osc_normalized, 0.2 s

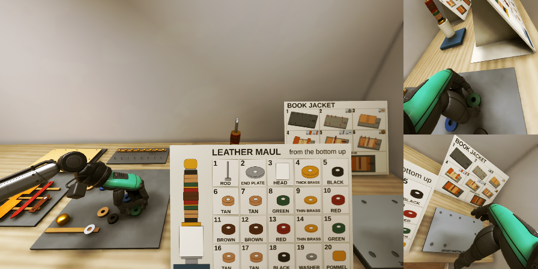R 379 -425 251, 0 0 -100, 97 -26 0, 96, tips 15 -12 123, 21 106 124, 4 106 125, -13 107 122, -28 104 102. L 449 235 30, -15 -9 -98, -55 84 1, 16, tips 15 -24 124, 15 -67 125, 7 -43 70, -10 -40 62, -21 -40 56. Base. Camera 159 6 464, 87 6 -49, 7 -100 -1

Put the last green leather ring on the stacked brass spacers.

[0.000, 0.000, 0.000, 0.000, 0.000, 0.000, -1.00, 0.000, 0.000, 0.000, 0.000, 0.000, 0.000, 0.000, 0.000, 0.000, 0.000, 0.000, 0.000, 0.000, 0.000, 0.000, 0.004, -0.006, 0.143, 0.000, 0.001, 0.063, 0.97, 0.000, 0.000, 0.000, 0.000, 0.000, 0.000, 0.000, 0.000, -0.011, 0.000, 0.000, -0.008, -0.003, -0.001, -0.007, 0.000, 0.000, 0.000]
